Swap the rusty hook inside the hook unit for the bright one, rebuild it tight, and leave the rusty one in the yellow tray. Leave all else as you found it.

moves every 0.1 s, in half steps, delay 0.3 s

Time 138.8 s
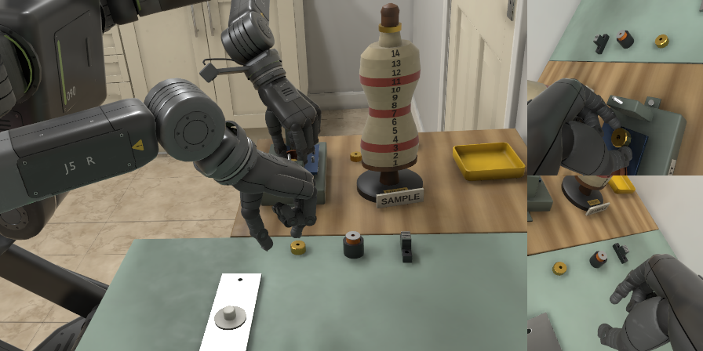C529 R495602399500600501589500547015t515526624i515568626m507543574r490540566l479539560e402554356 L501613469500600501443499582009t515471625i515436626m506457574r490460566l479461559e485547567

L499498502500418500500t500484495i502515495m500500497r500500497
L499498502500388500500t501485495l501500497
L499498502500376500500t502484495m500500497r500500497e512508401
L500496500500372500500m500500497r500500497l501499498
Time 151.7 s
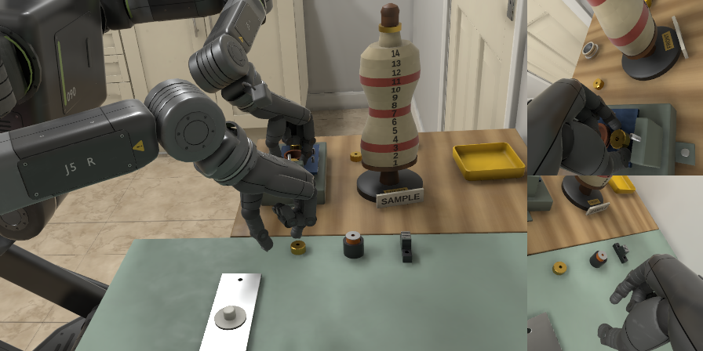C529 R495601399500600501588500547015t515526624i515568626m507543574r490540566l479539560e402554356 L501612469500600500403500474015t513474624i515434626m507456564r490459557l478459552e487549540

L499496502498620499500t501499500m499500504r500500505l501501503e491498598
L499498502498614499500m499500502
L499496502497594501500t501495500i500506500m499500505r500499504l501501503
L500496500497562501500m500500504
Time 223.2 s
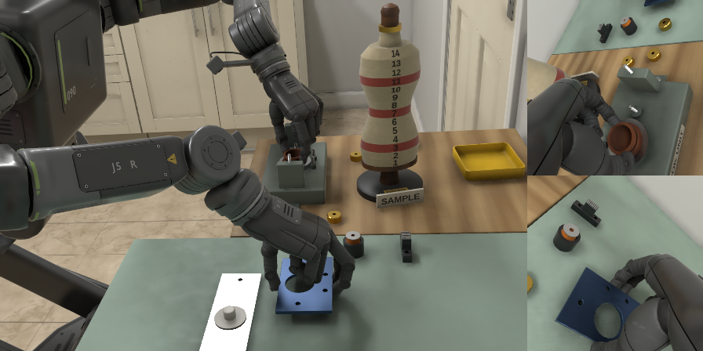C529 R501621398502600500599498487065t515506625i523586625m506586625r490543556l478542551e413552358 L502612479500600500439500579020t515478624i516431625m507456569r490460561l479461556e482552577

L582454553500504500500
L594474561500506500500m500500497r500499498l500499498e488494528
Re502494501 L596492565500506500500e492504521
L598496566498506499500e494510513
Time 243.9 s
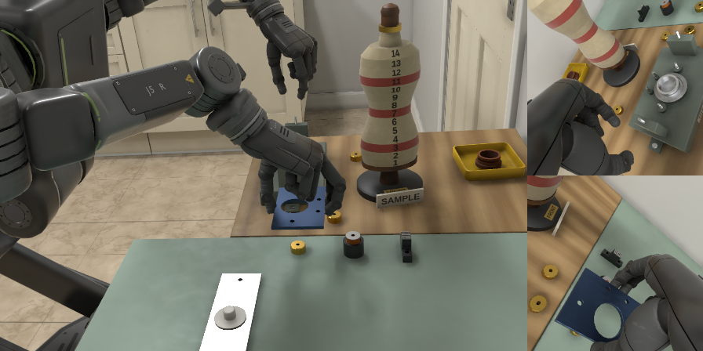C529 R502603427501600500599499486065t515505624i522586626m506586625r490543556l478542551e432544365 L504593512500600500428500570019t515477625i516430626m506456574r490459566l478461560e465543606

R504474618e589470584 L505498606502486501500
R505486621e587472594 L502498584502490501500
R503494620 L501498552500494500500
R504500618
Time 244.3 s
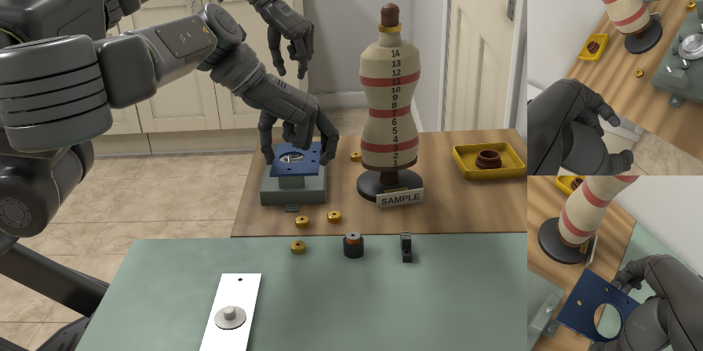C529 R503596450501600500599499486065t515506624i522586626m506586625r490543556l478542551e450538379 L505593535500600500422500563018t515476625i516430626m506456574r490459566l478461560e448547619

R502520603
R500544583
R502560550499500497500e535530554
R499566525e522534533
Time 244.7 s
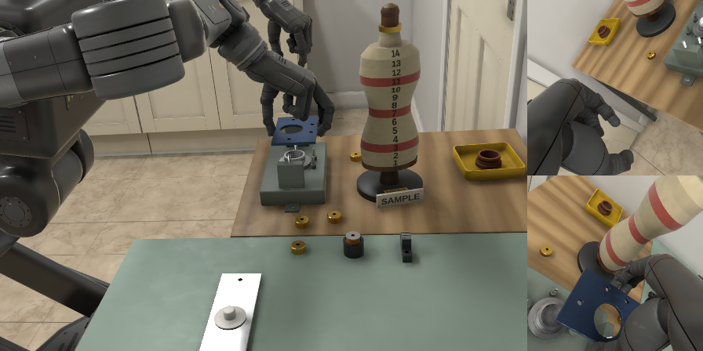C529 R504597472501600500599499486065t515506624i522586626m506586625r490543556l478542551e464536398 L506593542500600500420500561018t515476625i516430626m506456574r490459566l478461560e442548622

R499550506e511524516
Re504516505
hold
hold
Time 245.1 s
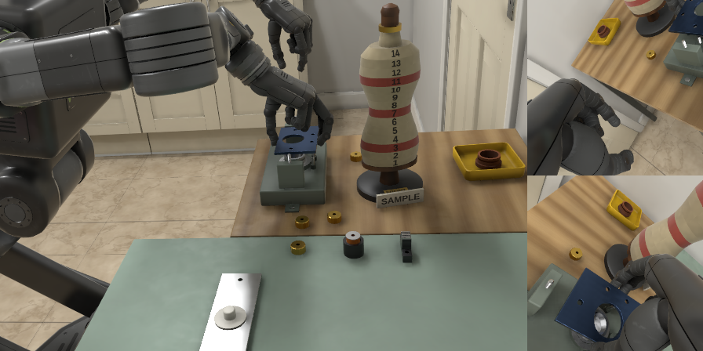C529 R504609479502600499599498486065t515506624i522586626m506586625r490543556l478542551e469542406 L506593542500600500420500561018t515476625i516430626m506456574r490459566l478461560e443548622

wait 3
R498498496t500525498i500488499 L498496496
hold
R498498496
hold
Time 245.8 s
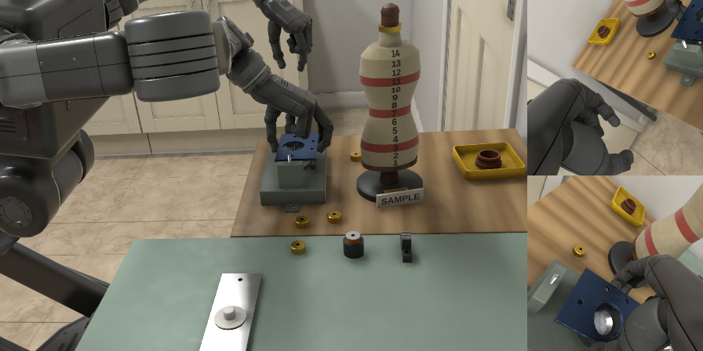C529 R504609479502600499599498486065t515506624i522586626m506586625r490543556l478542551e469543406 L506593542500600500420500561018t515476625i516430626m506456574r490459566l478461560e443548622

L498498499
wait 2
R498500499502500501500
R498504499
R498512499
R498516499
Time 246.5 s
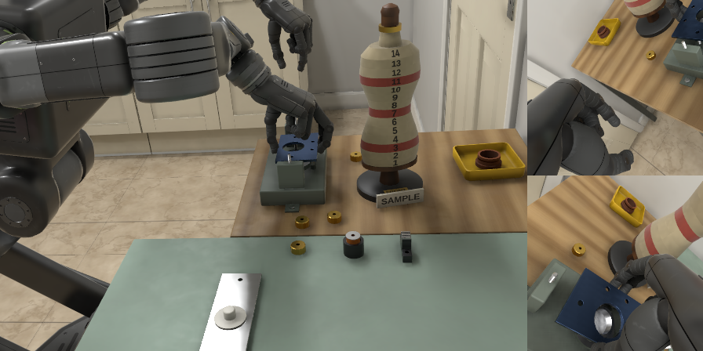C529 R504610479502600500599498486065t514505624i523586625m506586625r490543556l478542551e469543405 L506593542500600500420500561018t515476625i516430626m506456574r490459566l478461560e443548622

R497518501
R498518499
R498518499
R498512499
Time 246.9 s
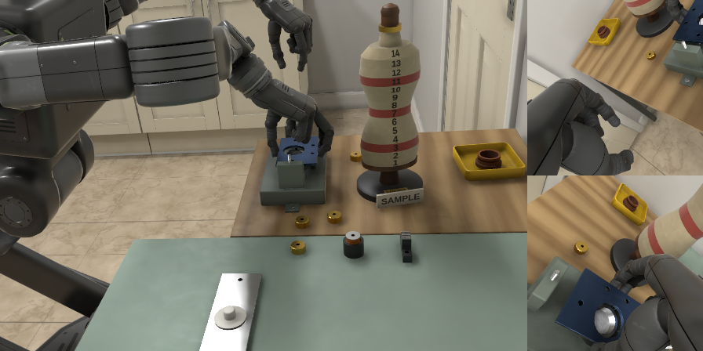C529 R504612479502600500599498487065t514505624i523586625m506586625r490543556l478542551e469545405 L506593542500600500420500561018t515476625i516430626m506456574r490459566l478461560e443548622

R498504499
Rt503525498
hold
hold
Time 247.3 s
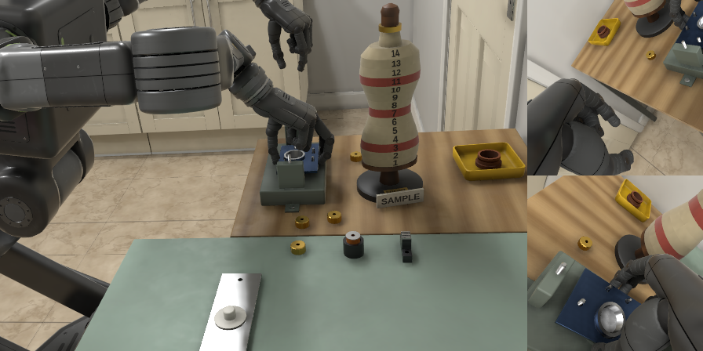C529 R504615479502600500599498487065t514505624i523586625m506586625r490543556l478542551e469547406 L506593542500600500420500561018t515476625i516430626m506456574r490459566l478461560e443548622

Rt502518499i499492500m500492499
Rt500505500i500498500m500498500
Rt500499500i500501500m500501500
Rt500499500i500501500m500501500
Rt500499500i500502500m500502500
Rt500498500i500503500m500503500
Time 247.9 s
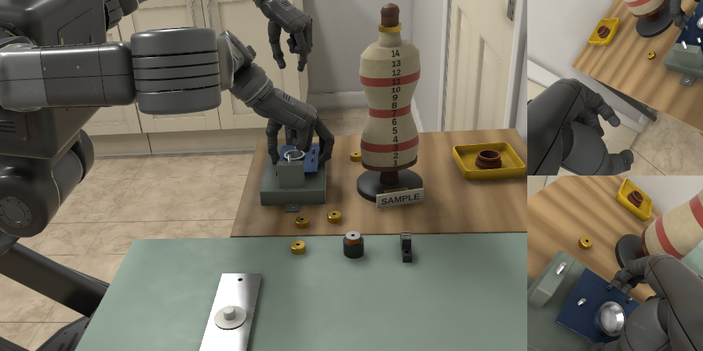C529 R504616479501600500599499487067t514504624i523586625m507587625r490543556l478542551e469547406 L506593542500600500420500561018t515476625i516430626m506456574r490459566l478461560e443548622

Rt500495500i500507500m500507500r500499502l500499501
Rt500493500i500507500m500507500r500498503l501498503
Rt501496500r500497505l501497504
Rt501499500r500499506l501499505
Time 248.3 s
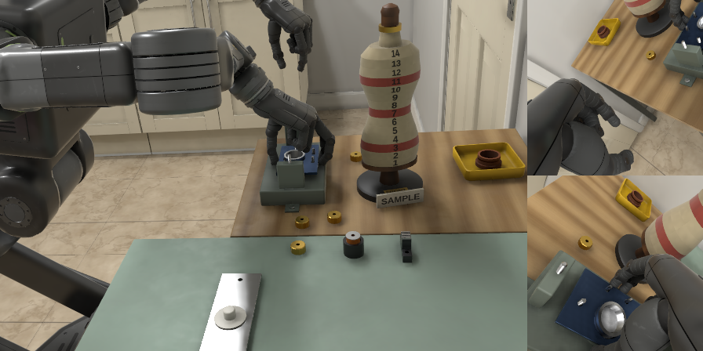C529 R504616479502600500599498486075t514501624i523590626m507590625r490543557l478542551e469547406 L506593542500600500420500561018t515476625i516430626m506456574r490459566l478461560e443548622

R497490498t501501500r500499505
R497476498t500501500r500500504l500499503
R498462499l500500502e497474501
R498456499r500500502l500500502
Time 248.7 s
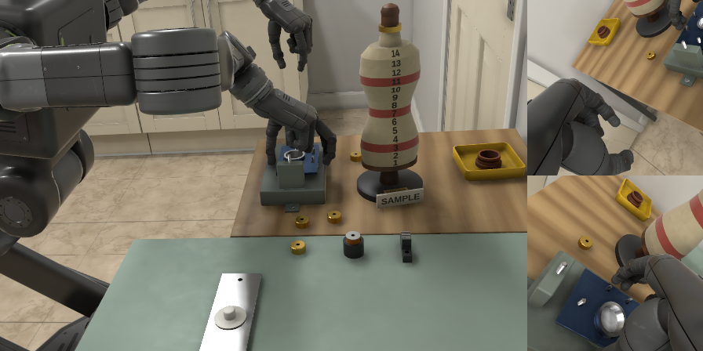C529 R504616479502600500599498487083t515497624i523595626m507595625r490540563l479540557e469547406 L506593542500600500420500561018t515476625i516430626m506456574r490459566l478461560e443548622

R498462499
R498478499
hold
hold
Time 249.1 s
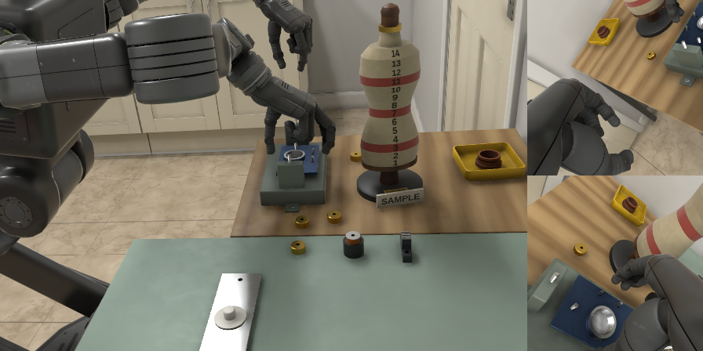C529 R504609479502600500599498486083t515497624i523595626m507595625r490540566l479539559e469543405 L506593542500600500420500561018t515476625i516430626m506456574r490459566l478461560e443548622

hold
Ri500501500
Rt500498500i498503500m499489499
Rt500495500i495507500m498464485
Rt500492499i493508498m499454465
Rt500493499i494507498m501463454
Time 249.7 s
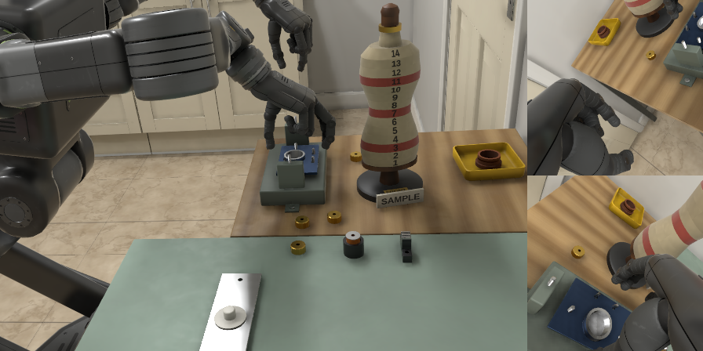C529 R504608479502600500599498486083t515497624i523596626m506593625r490540566l479539559e469542405 L506593542500600500420500561018t515476625i516430626m506456574r490459566l478461560e443548622

Rt500495499m502483465
Rm501495483
Rm500499494
hold
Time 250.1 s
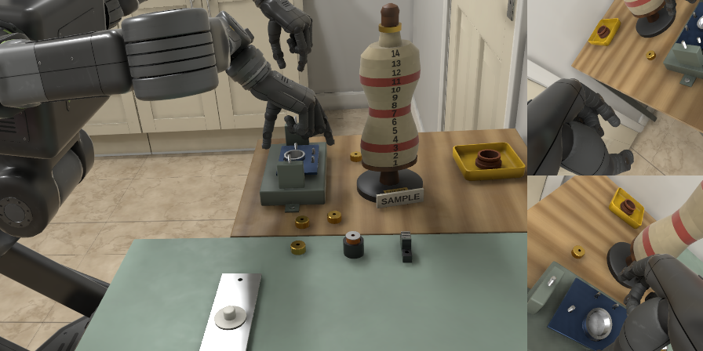C529 R504608479502600500599498486072t515488623i516606624m506545580r490540566l479539559e469542405 L506593542500600500420500561018t515476625i516430626m506456574r490459566l478461560e443548622

R494496487500496500500t500505502i500495502
R487496468499486502500t500510502i500489502
R479494447499476502500t500511501i500489501
R473494434500466500500t500512500i500488500e447494411
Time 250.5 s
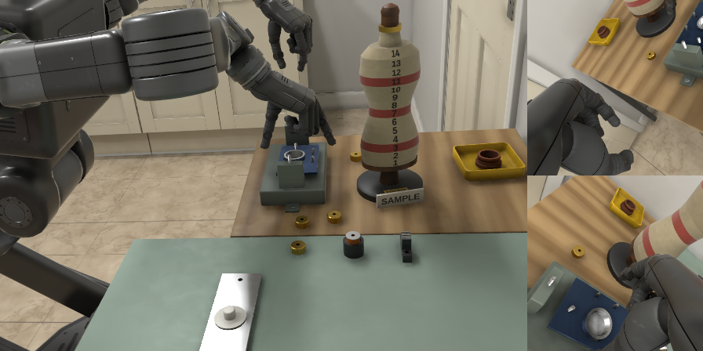C529 R504608479502600500599499487071t515488623i515605624m506544574r490540566l479539559e468542405 L506593542500600500420500561018t515476625i516430626m506456574r490459566l478461560e443548622

R473494429500464500500t500510500i500489500e438492407
R481496432500468500500t500511500i500487500
R492502434502472501500t500513500i500487500
R502514433501472503500t500511500i500488500
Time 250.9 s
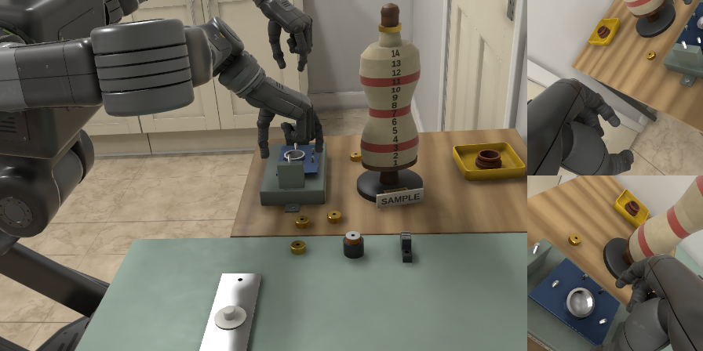C529 R500607468501600500600499506048t515503624i515589625m506544574r490540566l479539559e460541390 L506593542500600500421500561018t515476625i516430626m506456574r490459566l478461560e443548622

R508524427501468503500t500510500i500489500
R509532421499464502500t500509500i500501500
R510534419500464500500t500499500i500498500e434512447
R509532428500468500500t501506498i501490498m500500498r500500498l500500499
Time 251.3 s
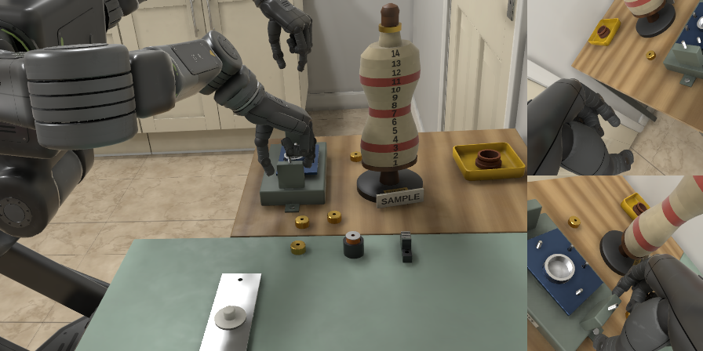C529 R500609455500600500597500525028t515516625i515574625m506544574r490540566l479539559e448543376 L506593542500600500420500561018t515476625i516430626m506456574r490459566l478461560e443548622

R507522448500476500500t500501500i500498500m500499500r499500500l500500501
R502510473t500504500i499498500m500500501
Rt500505500i500497500m500500501l501500500
Rt500501500i500499500l501500500
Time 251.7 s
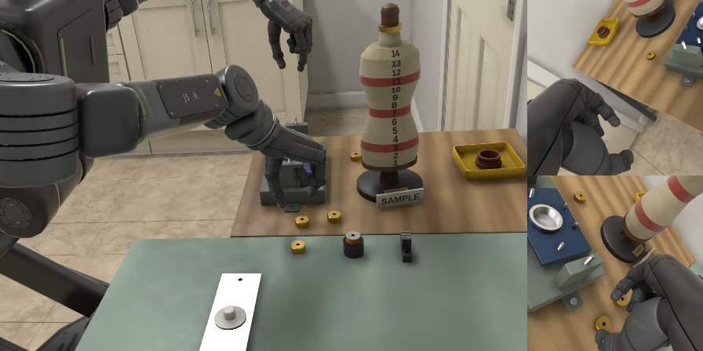C529 R502616442499600500589500545019t516522624i516568625m506543573r490540565l478539559e437545368 L506593541500600500420500561018t515476625i516430626m506456574r490459566l478461560e443548622

Rt500504499i500496499r501500500
Rt499499500i499502500 L498498499
hold
hold
R497500501
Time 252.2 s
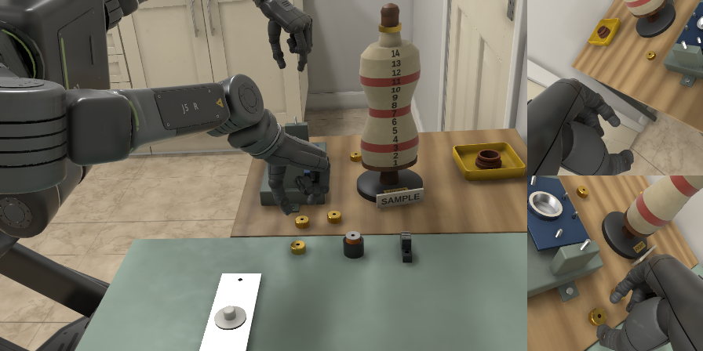C529 R502616441499600500589501546016t515525624i515568625m506543574r490540566l479539559e437546368 L506593542500600500420500561018t515476625i516430626m506456574r490459566l478461560e443548622

hold
hold
hold
R500514500501498498500
R500528500
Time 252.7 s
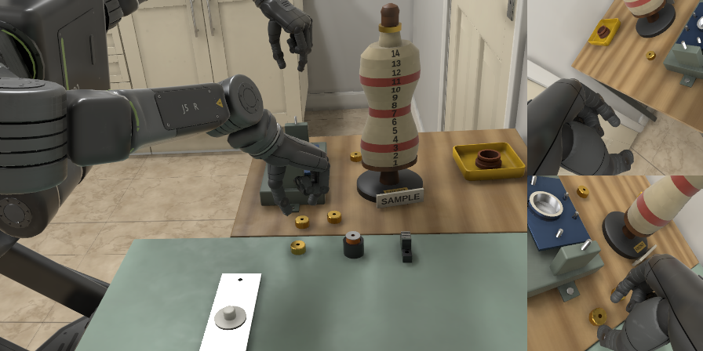C529 R502616441499600500589501546017t515524624i515570625m506543574r490540566l479539559e437546368 L506593542500600500420500561018t515476625i516430626m506456574r490459566l478461560e443548622

R500538500
R500530500t500502500i500499500
R500520500t500504500i500496500
R498508499
R498502499t500504500i500496500
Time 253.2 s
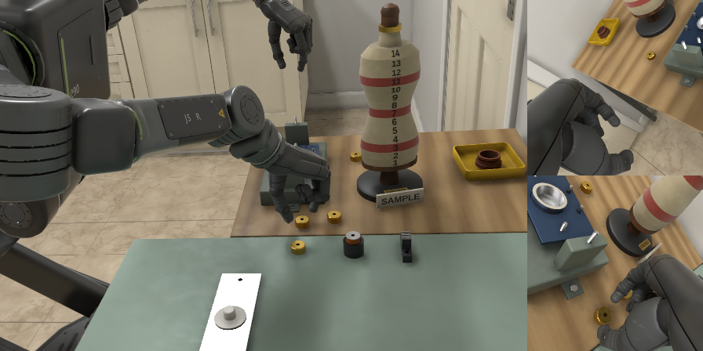C529 R502621441500600500588500547017t515524624i515570625m506543574r490540566l479539559e438549368 L506593542500600500420500561018t515476625i516430626m506456574r490459566l478461560e443548622

Rt500503500i500496500
Rt500503500i500496500
Rt500503500i500496500
Rt500501500i500499500
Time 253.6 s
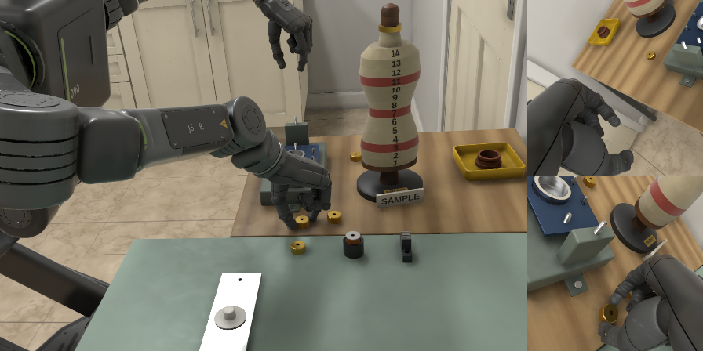C529 R502624441500600500588500547010t515529624i515566625m506543574r490540566l479539559e438550368 L506593542500600500420500561018t515476625i516430626m506456574r490459566l478461560e443548622

Rt501504499i501495499m500500499r500500499l500500499
Rt501509497i502491497m500500497r500500497l500500497
Rt501510497i502489497
Rt500511497i501488496m500500497r500500497
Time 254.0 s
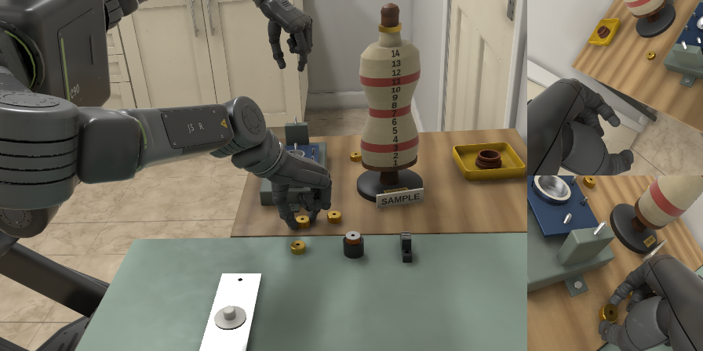C529 R503623441500600500588500547009t515530624i515565626m506543574r490540566l479539559e438550368 L506593542500600500420500561018t515476625i516430626m506456574r490459566l478461560e443548622

R497490501i501489497m500500497r500500497l501501498
R497474501m500500497l501501498
R499450509t501511497m500500497r500500497l501501498e501470503
R501428524500496500500m500500497r500500497l500500498
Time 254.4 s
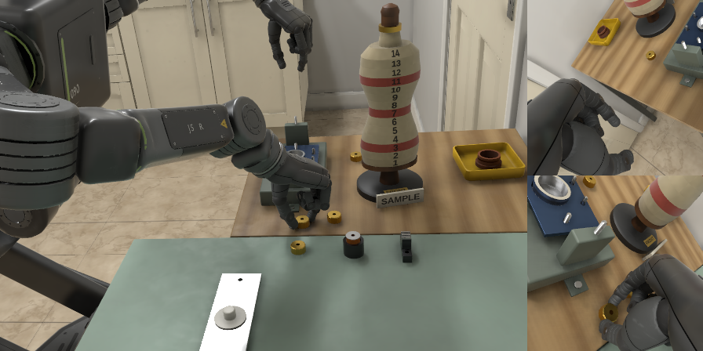C529 R502623441500600500588500547008t515531624i515563625m506544570r491540562l479540556e438550368 L506593542500600500420500561018t515476625i516430626m506456574r490459566l478461560e443548622

R500412542500492500500
R500400554500490500500m500500497r499501497l500500498
R500404564500488500500
R500416575500486500500e538448540
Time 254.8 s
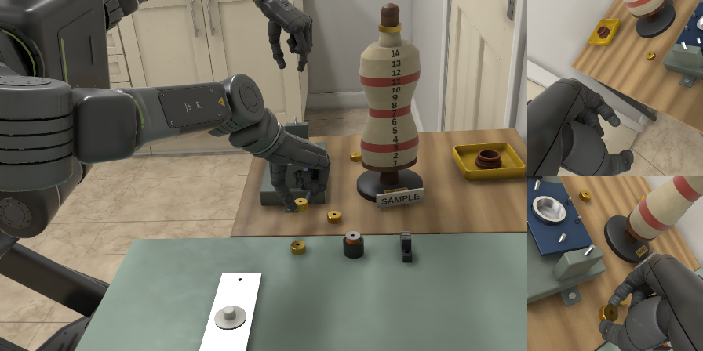C529 R503612445500600500587500549008t515531624i515563625m506544567r491540559l479540554e439543369 L506593541500600500420500561018t515476625i516430626m506456574r490459566l478461560e443548622

R501446590500484500500m500501498r500501499l500501499
R501478604500482500500
R503506613500480500500
R504518615501480498500r500501499l500501499e573500580
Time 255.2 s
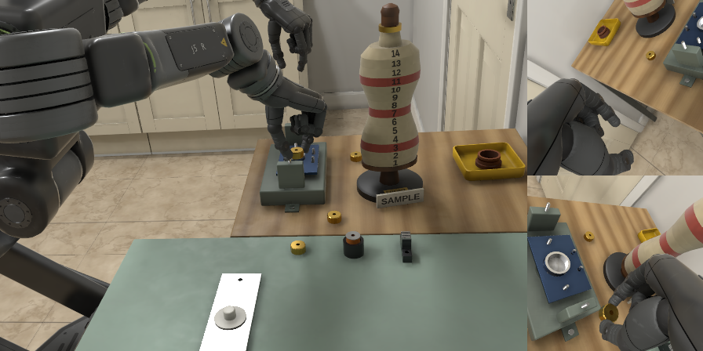C529 R503596459500600500583500556008t515531624i515563625m507544564r490541557l479541552e445534376 L506593542500600500420500561018t515476625i516430626m506456574r490459566l478461560e443548622

R502524610501480498500
R499528593501482498500
R497534569502488501500
R498546537
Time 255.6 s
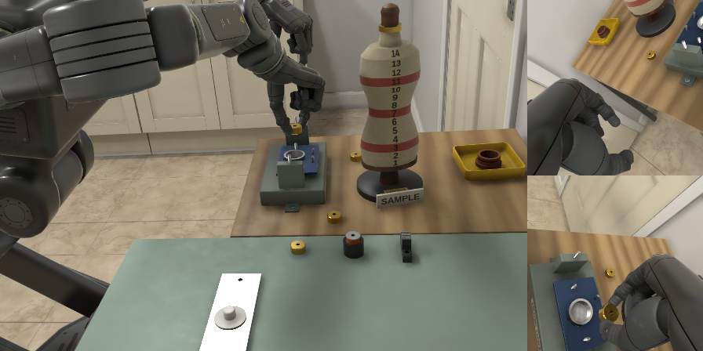C529 R504599480500600500575500567008t515531624i515563625m507545563r490542556l478542551e459534391 L506593542500600500420500561018t515476625i516430626m506456574r490459566l478461560e443548622

R500544512
R498528499501500498500
hold
hold
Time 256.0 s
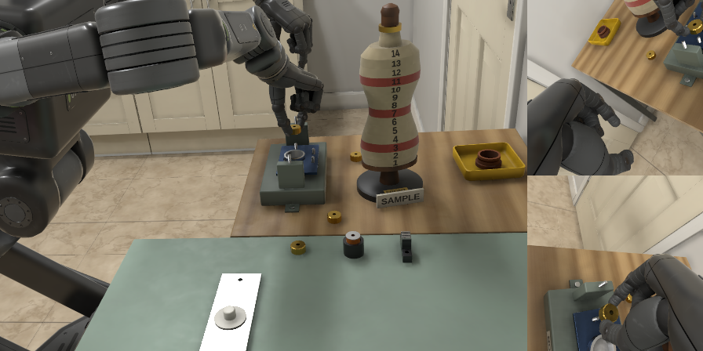C529 R504607489499600500571501570008t515531624i515563625m507545563r490542556l478542551e465539398 L506593542500600500420500561018t515476625i516430626m506456574r490459566l478461560e443548622

hold
hold
hold
hold
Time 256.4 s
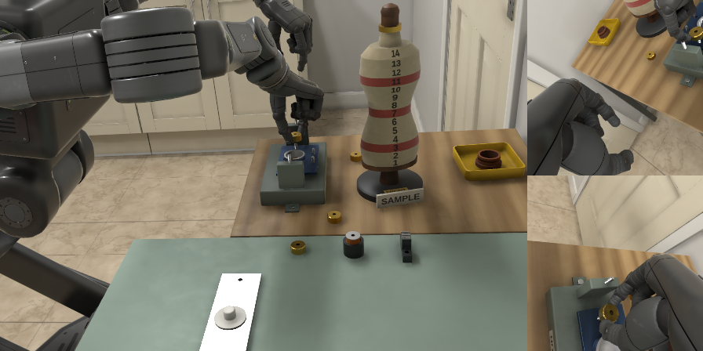C529 R504609489500600500571500570008t515531624i515563625m507545563r490542556l478542551e465540398 L506593542500600500420500561018t515476625i516430626m506456574r490459566l478461560e443548622

R499498497
Rt502511497r499501500
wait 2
R497498498
R495502497
R495506497
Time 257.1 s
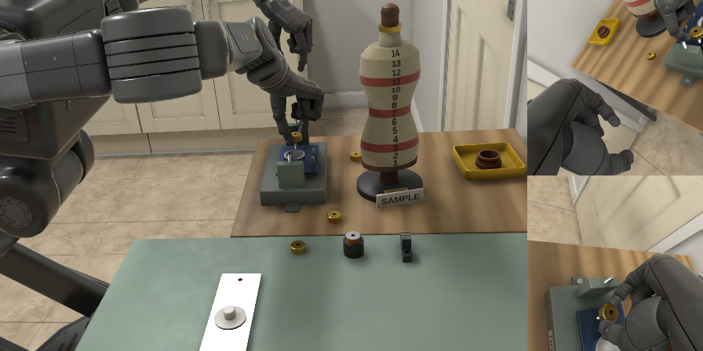C529 R504609489500600500571500570008t515531624i515563625m507545563r489543556l478542551e465540398 L506593542500600500420500561018t515476625i516430626m506456574r490459566l478461560e443548622

R497512498
R498514499e502502504
R498514499
R498508499
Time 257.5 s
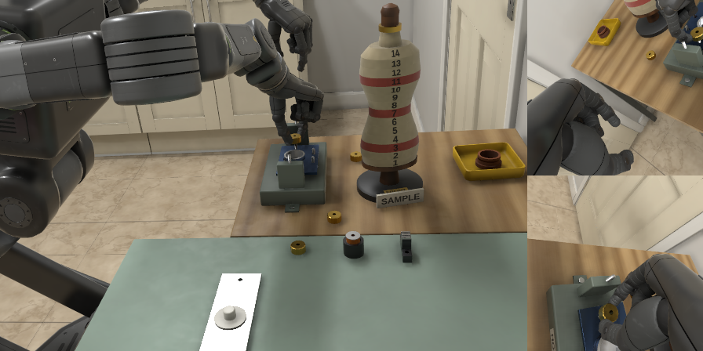C529 R503610489500600500571500570008t516531624i515563625m507545563r489543556l478542551e465541398 L506593542500600500420500561018t515476625i516430626m506456574r490459566l478461560e443548622

hold
hold
hold
R497498498500506500500t501512497i502487496
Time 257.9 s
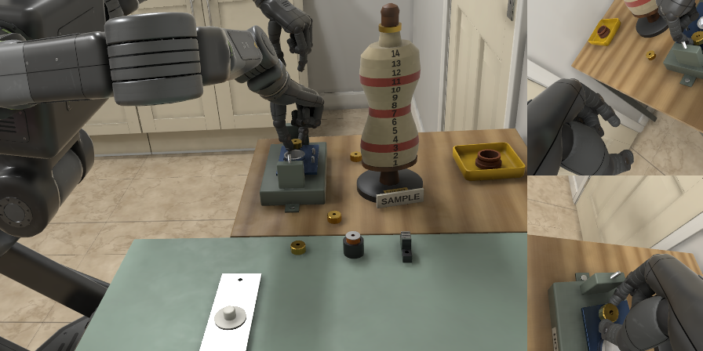C529 R503612489500600500571500570008t515531624i515563625m507545563r489543556l478542551e465542398 L506593542500600500420500561018t515476625i516430626m506456574r490459566l478461560e443548622

R497498498500520500500t501513497
R497498498498554499500e513520520
R498498499498590499500i502486496
R498498499500614500500e534518570
R499498497500626500500t502512496
